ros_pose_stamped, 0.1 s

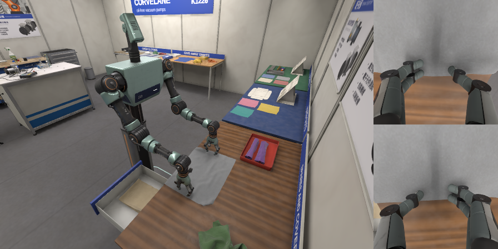R 542 -206 817, 0 0 -100, 100 0 0, 47, tips 0 -33 145, 12 32 147, -12 32 147. L 524 201 818, 0 0 -100, -100 -9 0, 48, tips 0 33 146, 12 -32 147, -12 -31 147. Base. Camera 924 -718 1716, -47 69 -55, 83 56 -2
right_pose: {position: {x: 0.5424, y: -0.2062, z: 0.8174}, orientation: {x: 0.707, y: 0.707, z: 0.001, w: 0.002}}
right_gripper: {position: 0.0473}
right_thumb: {thumb_x: 0.0000, thumb_y: -0.0328, thumb_z: 0.1454}
right_index: {index_x: 0.0115, index_y: 0.0316, index_z: 0.1465}
right_middle: {middle_x: -0.0115, middle_y: 0.0317, middle_z: 0.1465}
left_pose: {position: {x: 0.5240, y: 0.2010, z: 0.8179}, orientation: {x: 0.738, y: -0.675, z: 0.002, w: 0.001}}
left_gripper: {position: 0.0478}
left_thumb: {thumb_x: 0.0000, thumb_y: 0.0334, thumb_z: 0.1459}
left_index: {index_x: 0.0115, index_y: -0.0317, index_z: 0.1465}
left_middle: {middle_x: -0.0115, middle_y: -0.0313, middle_z: 0.1468}
base: {forward: 0.0000, left: 0.0000, turn_left: 0.000}

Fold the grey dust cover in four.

right_pose: {position: {x: 0.5412, y: -0.2065, z: 0.8146}, orientation: {x: 0.707, y: 0.707, z: -0.001, w: -0.001}}
right_gripper: {position: 0.0485}
right_thumb: {thumb_x: 0.0000, thumb_y: -0.0325, thumb_z: 0.1459}
right_index: {index_x: 0.0115, index_y: 0.0314, index_z: 0.1464}
right_middle: {middle_x: -0.0115, middle_y: 0.0337, middle_z: 0.1474}
left_pose: {position: {x: 0.5242, y: 0.2007, z: 0.8158}, orientation: {x: 0.738, y: -0.675, z: 0.002, w: 0.001}}
left_gripper: {position: 0.0471}
left_thumb: {thumb_x: 0.0000, thumb_y: 0.0325, thumb_z: 0.1449}
left_index: {index_x: 0.0115, index_y: -0.0317, index_z: 0.1464}
left_middle: {middle_x: -0.0115, middle_y: -0.0316, middle_z: 0.1467}
base: {forward: -0.0001, left: 0.0000, turn_left: 0.000}
